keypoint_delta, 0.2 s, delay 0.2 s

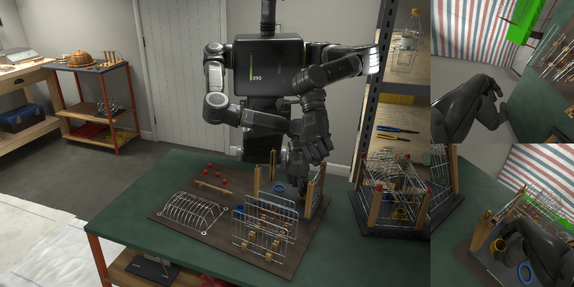R 290 699 937, 18 98 -6, -30 0 -95, 25, tips 16 25 124, 24 65 126, 7 65 125, -10 43 56, -22 42 51. L 269 459 738, 47 86 -20, 54 -10 84, 5, tips 17 -33 106, 18 -61 108, 7 -44 74, -10 -41 66, -22 -39 60. Base. Camera 757, -2 47 88, 100 4 0

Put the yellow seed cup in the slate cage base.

R499503500496499485505499513t502514497i499492498m499496499r500500500l500500500 L500500500503499504498500496t500500500m500500499r500500499l500500500 B500500500
